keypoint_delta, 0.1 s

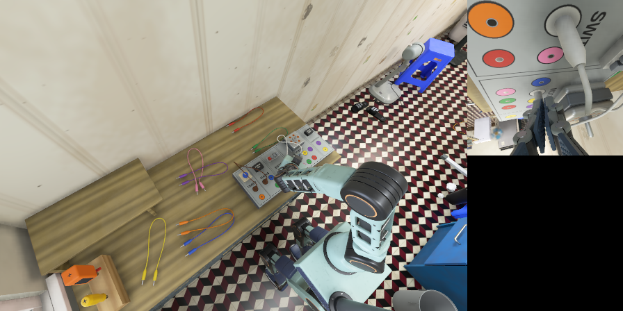R 342 878 470, 45 59 68, -83 0 55, 2. Base. Camera 952, 4 88 47, 100 -4 0

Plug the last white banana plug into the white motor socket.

R501502502497502501504502496 B500500500
